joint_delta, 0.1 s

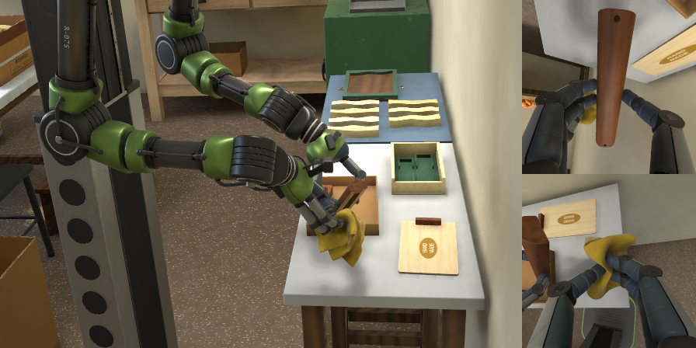R joints 1 -20 110 56 -74 60, 434 -108 148, 53 21 -82, 17 -98 -14, 0, tips 0 -11 145, 12 3 146, -12 4 145. L joints -29 -23 106 -40 -33 -76, 423 29 127, 41 -57 -71, 82 57 3, 29, tips 0 24 144, 12 -22 146, -12 -22 146. Torso joints 804. Base. Camera 742 -1304 826, -32 85 -42, 95 31 -7

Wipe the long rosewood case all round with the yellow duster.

R433537531372374420500t500514494i500491496m500492496 L494538522635244645485t500473488i500522492m500523491 B500500500
